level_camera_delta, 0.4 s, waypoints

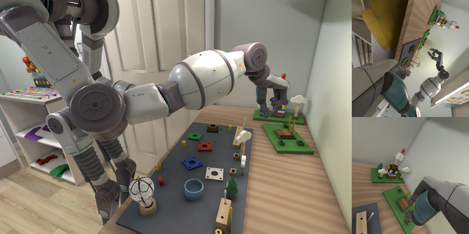R 338 280 635, 11 99 0, 94 -11 33, 9, tips 22 38 153, 23 78 155, 9 55 93. L -97 269 869, 10 -62 -77, -60 -66 45, 119, tips 21 14 152, 30 -130 154, 6 -130 154. Base. Camera 415, -3 40 92, 100 7 0

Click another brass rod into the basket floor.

R384504458502497503501t500500500i500499500m500500500 L500500500500500500500t500500500 B500500500
